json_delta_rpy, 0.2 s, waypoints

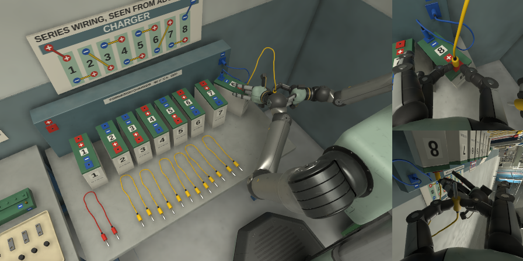R 573 -167 945, 49 87 0, -87 49 0, 9, tips 0 -16 128, 23 83 143, 0 11 130, -23 87 141. L 653 -100 939, 82 -19 -53, -32 -94 -16, 12, tips 0 13 144, 23 -86 142, 0 -16 147, -23 -78 145. Base. Camera 4 614 1918, 48 -31 -82, -51 -86 2

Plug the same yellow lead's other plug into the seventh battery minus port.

{"right": {"position": {"x": -0.9, "y": 0.2, "z": -0.6}, "grip": 0.00, "thumb": {"thumb_x": 0.0, "thumb_y": 7.6, "thumb_z": -4.3}, "index": {"index_x": 0.0, "index_y": 5.4, "index_z": -3.3}, "middle": {"middle_x": 0.0, "middle_y": -13.2, "middle_z": -7.6}, "ring": {"ring_x": 0.0, "ring_y": 1.6, "ring_z": -1.0}}, "left": {"position": {"x": -109.8, "y": -31.9, "z": 53.5}, "rotation": {"roll": -4.1, "pitch": 6.7, "yaw": -5.7}, "grip": 0.21, "thumb": {"thumb_x": 0.0, "thumb_y": 9.1, "thumb_z": 1.1}, "index": {"index_x": 0.0, "index_y": -16.4, "index_z": -12.6}, "middle": {"middle_x": 0.0, "middle_y": -5.0, "middle_z": 0.0}, "ring": {"ring_x": 0.0, "ring_y": -23.9, "ring_z": -15.6}}, "base": {"forward": 0.6, "left": -0.5, "turn_left": 0.0}}
